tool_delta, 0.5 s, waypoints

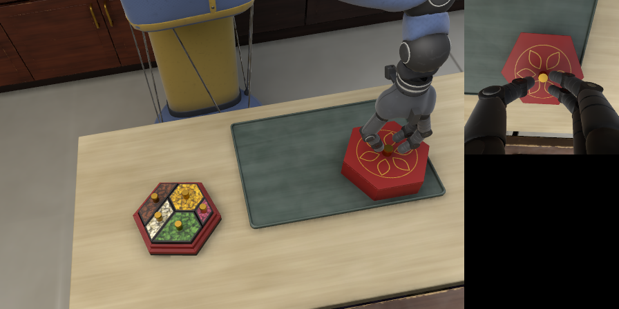R 284 792 578, 0 100 1, 99 0 16, 26, tips 0 -25 176, 15 23 178, -15 24 178. Camera 1693, -6 81 58, 100 7 0

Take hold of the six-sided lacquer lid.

R500498505500500500501t500500500m500500500
